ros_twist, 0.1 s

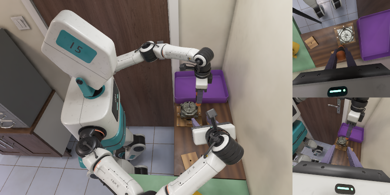R 505 -183 323, -1 77 -64, 100 0 0, 50. L 553 4 232, 0 1 -100, 27 96 0, 29. Base. Camera 347 -581 970, -6 66 -75, 99 -8 -15

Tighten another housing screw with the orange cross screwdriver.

right_twist: {linear: {x: 0.000, y: 0.000, z: 0.000}, angular: {x: 0.00, y: 0.00, z: 0.00}}
right_gripper: {position: 0.050}
left_twist: {linear: {x: 0.003, y: 0.001, z: 0.023}, angular: {x: 0.01, y: -0.01, z: 1.06}}
left_gripper: {position: 0.000}
cmd_vel: {linear: {x: 0.000, y: 0.000}, angular: {z: 0.00}}
